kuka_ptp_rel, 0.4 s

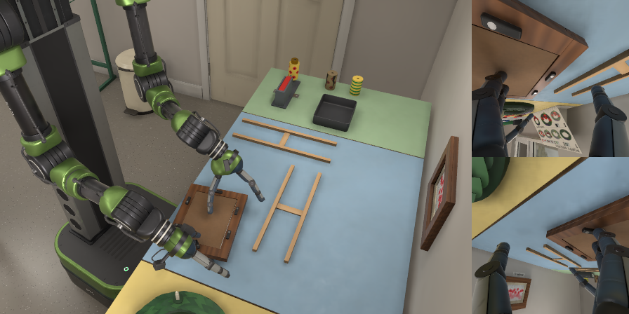R joints 6 3 102 18 -47 -158, 617 -178 815, 35 49 -80, -91 37 -17, 126, tips 0 -75 146, 12 74 147, -12 74 147. L joints -28 1 103 -38 -58 -93, 579 7 809, 48 -36 -80, 74 66 15, 126, tips 0 75 145, 12 -74 147, -12 -74 147. Torso joints 565. Base. Camera 994 -627 1722, -39 60 -69, 84 54 0

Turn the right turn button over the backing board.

R: PTP_REL {A1 -0.94, A2 0.93, A3 -0.66, A4 -1.14, A5 -0.01, A6 1.31}
